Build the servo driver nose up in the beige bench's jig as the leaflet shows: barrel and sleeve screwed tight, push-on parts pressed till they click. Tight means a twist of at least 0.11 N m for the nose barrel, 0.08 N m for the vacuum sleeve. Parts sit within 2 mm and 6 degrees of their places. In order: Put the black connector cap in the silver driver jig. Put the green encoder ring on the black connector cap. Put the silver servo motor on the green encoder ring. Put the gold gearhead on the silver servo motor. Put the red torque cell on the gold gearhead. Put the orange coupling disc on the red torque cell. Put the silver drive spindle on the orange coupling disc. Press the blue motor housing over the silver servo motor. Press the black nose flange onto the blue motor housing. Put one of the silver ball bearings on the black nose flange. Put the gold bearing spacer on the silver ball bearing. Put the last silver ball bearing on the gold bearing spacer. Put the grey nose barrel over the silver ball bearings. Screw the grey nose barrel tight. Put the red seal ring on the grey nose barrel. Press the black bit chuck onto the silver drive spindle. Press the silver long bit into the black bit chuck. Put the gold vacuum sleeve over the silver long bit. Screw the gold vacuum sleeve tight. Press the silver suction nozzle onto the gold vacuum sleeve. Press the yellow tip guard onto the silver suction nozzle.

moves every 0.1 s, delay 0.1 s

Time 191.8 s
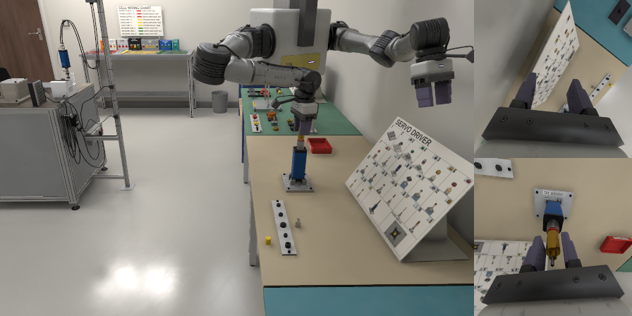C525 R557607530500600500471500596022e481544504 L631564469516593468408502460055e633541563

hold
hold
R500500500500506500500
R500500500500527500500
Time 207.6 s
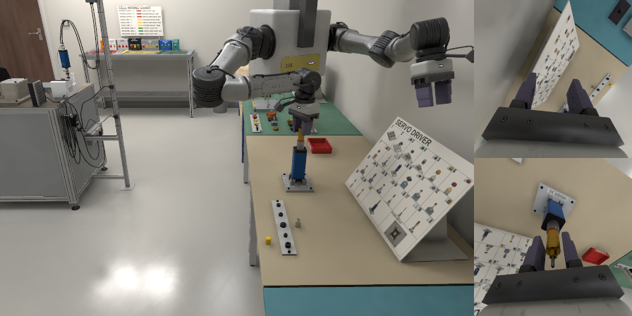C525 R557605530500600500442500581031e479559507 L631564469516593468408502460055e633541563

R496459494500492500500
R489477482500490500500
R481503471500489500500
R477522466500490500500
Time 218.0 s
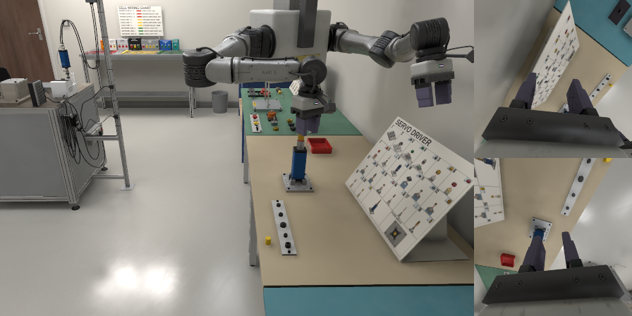C525 R551593483500600501414501449032e473548507 L631564469516593468408502460055e633541563

R476518456
R473521459
R471523461
R469523462
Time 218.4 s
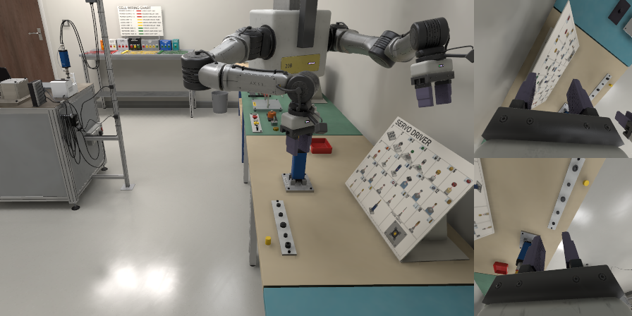C525 R540601464500600501414501449032e471551508 L631564469516593468408502460055e633541563

R469524463e501504500
R471527465
R474531468
R482541478
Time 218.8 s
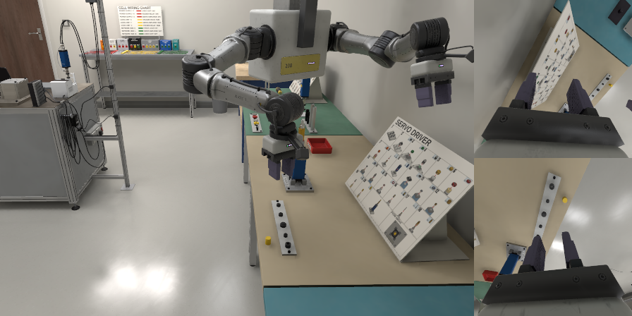C525 R527611448500600501414501449032e473554508 L631564469516593468408502460055e633541563

R489549488
R496554496
R499554499
R501551500e517521500
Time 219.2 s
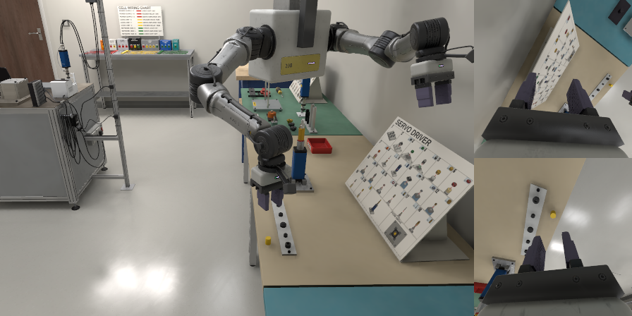C525 R523632443500600501414501449032e479564508 L631564469516593468408502460055e633541563

R500546501e517519499
R500533501
R500520501
R500509499
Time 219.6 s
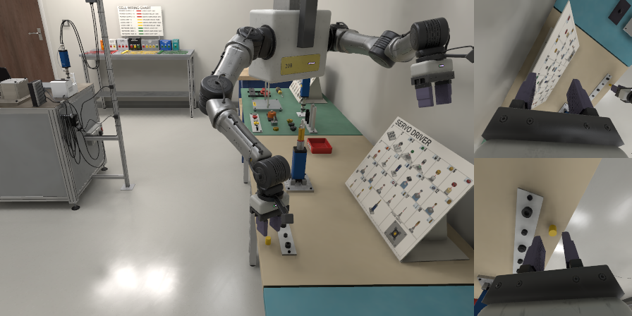C525 R523648444500600501414500449032e484569508 L631564469516593468408502460055e633541563

R500503499
hold
hold
hold
R500503500
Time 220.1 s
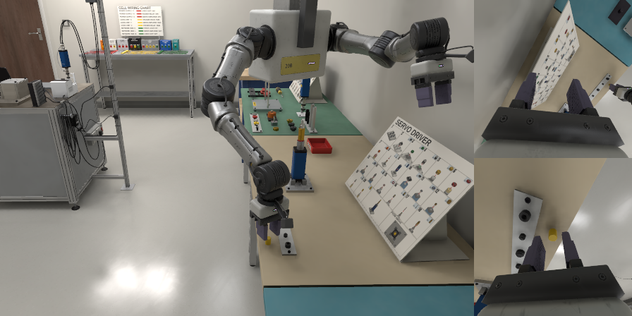C525 R523651443500600500414500449032e485571508 L631564469516593468408502460055e633541563

R500507500
R501511501
R501513501
R500511500
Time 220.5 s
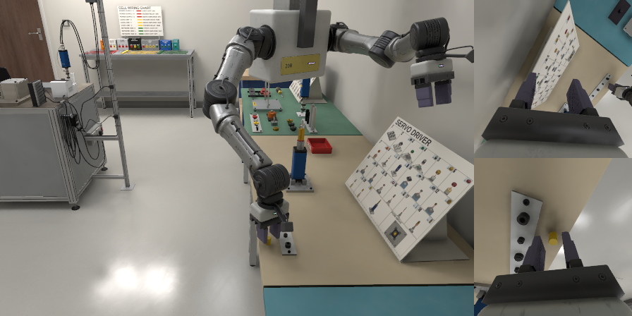C525 R523655444500600500414500449032e487573508 L631564469516593468408502460055e633541563

R499506500
R500502500
hold
R500500500500500500468
hold
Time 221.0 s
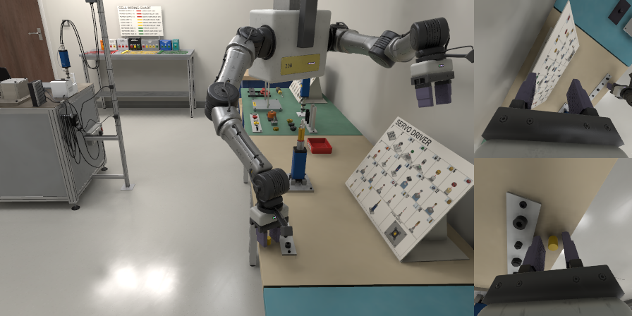C525 R523656444500600500414500449032e488574508 L631564469516593468408502460055e633541563

hold
hold
hold
hold
